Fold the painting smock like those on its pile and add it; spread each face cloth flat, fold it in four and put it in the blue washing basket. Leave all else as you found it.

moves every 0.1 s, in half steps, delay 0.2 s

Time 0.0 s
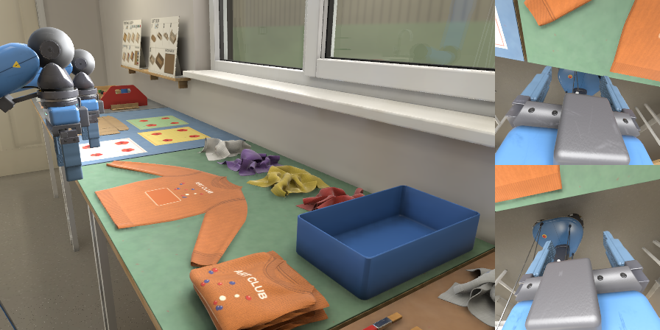C518 R411567437500600500553500415094e339532410 L383580539500600500553500415094e308528511

hold
B502498500
B508493500
B515486500
B522480500
B527475500
B531471500
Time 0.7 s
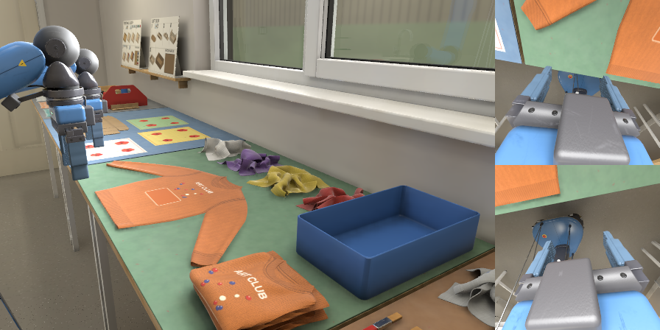C518 R416566436501600500553499415094e344532409 L387580539501600500553500415094e312528510

B534469501
B534470501
B532472500
B528474500
B524478500
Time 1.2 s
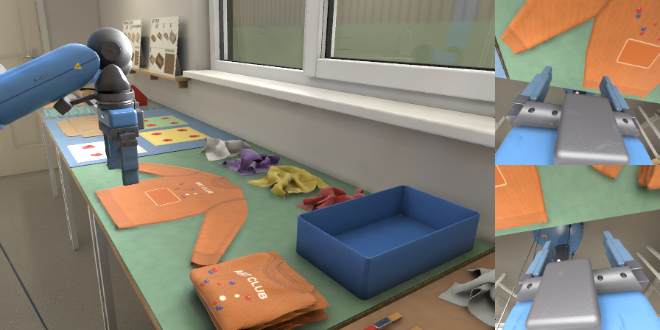C518 R441567432500600500553500415094e367532405 L412580534500600500553500415094e335528506

B518483500
B512489500
hold
hold
hold
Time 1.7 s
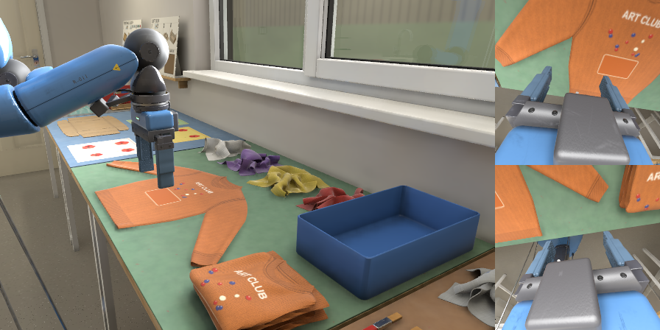C518 R456567429500600500553500415094e383532402 L427580531499600500553500415094e352528503

hold
hold
hold
R506502503500498500497 L504500499500502500497
R505500509500494500500 L504498501500504500494
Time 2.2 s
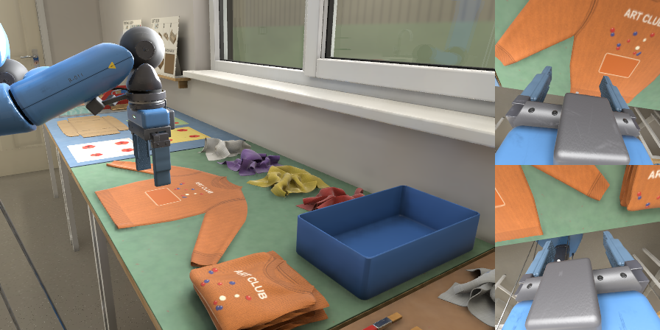C518 R454566429500600500553500415094e383532402 L425580532500600500553500415094e351528503

R505498517500490498500 L504494503500506500500
R508496524501484496494 L505492505500510500500
R514496528501480496500 L509490505500514500497
R519498533500476498497 L514490504500518500494
R522500538500474498500 L517488505500520500500
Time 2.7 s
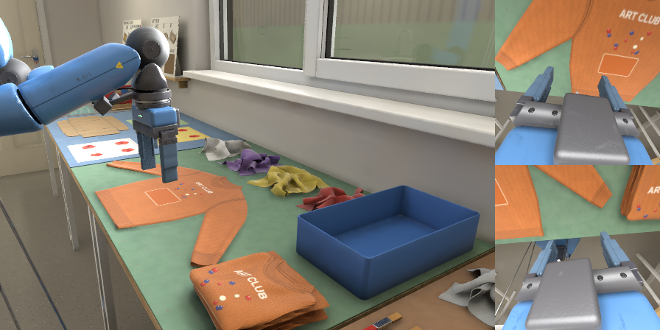C518 R456566433502600500561499421085e385532403 L427579532500600500547500412085e353528504

R524498542501472496497 L519486505500522500500
R523498546501470496500 L521484507500526500500
R525498548501468496497 L521482507500528500495
R524496550503466496500 L521480507500530500500
R525496548503466496497 L523480508500530500497
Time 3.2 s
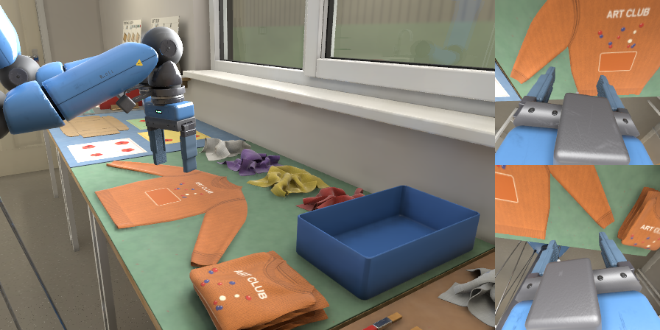C518 R463566445505600501580497440076e392531407 L433575534500600500527500404077e358526505

R525496548501468496500 L527480510500532500500
R525496548501470496497 L529480511500534500497
R523496544500470498500 L527480510500534500500
R520496542500472498497 L527478508500534500497
R518496539500474500500 L527476508500534500500
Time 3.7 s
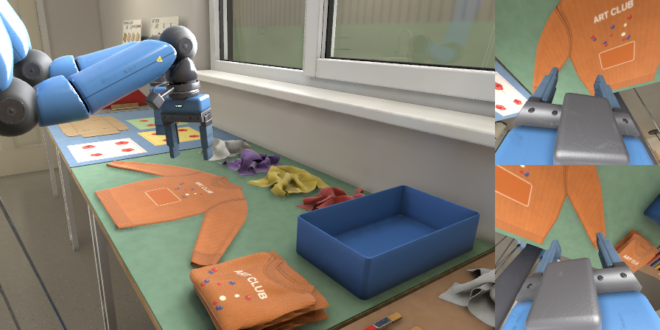C518 R470565458507600504594495467070e401530413 L440570536500600500496500400071e365523508

R520494540500474500500 L527476510500536500497
R522490542498474500500 L529478511500536500500
R521488544498472500495 L529478511500534500497
R521486546498470502500 L527480508500534500500
R521484548498470502497 L527480508500534498497
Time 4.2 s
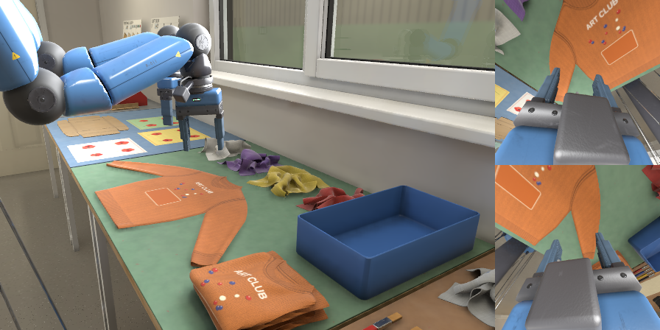C518 R475564470506600504600494493062e409527421 L447563539499600500463500407062e373518511

R523482548498472502500 L527478508500532498500
R523482546498472502497 L525480510500530500500
R521480546498472502500 L523480508500530500500
R519480546498472502497 L521482507500528500495
R520482542498474502500 L519484507500526500500
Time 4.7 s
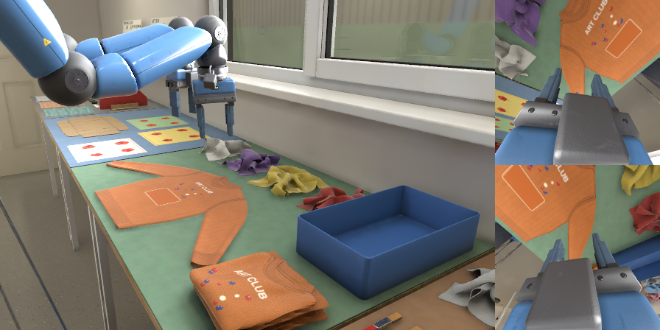C518 R482559483503600503598496522056e419520431 L455558542500600500436500423059e380513514

R518482539498476502500 L519484507502524498497
R517484535498478502500 L515486504500520500500
R513484530498480502495 L514488504500518500497
R512486526500484502500 L512490504500514500500
R509490522500488500497 L510492504500512500497
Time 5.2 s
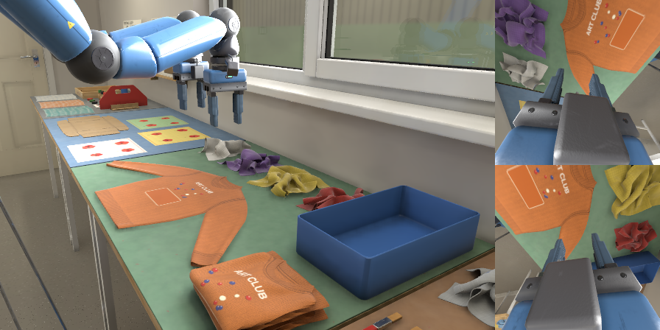C518 R487555494501600500590499544048e427512441 L460554543500600500420500440048e386508516

R506492515500490500500 L506494503500508500500
R505494509 L502496500500504500500
R503496505500498500500
hold
hold
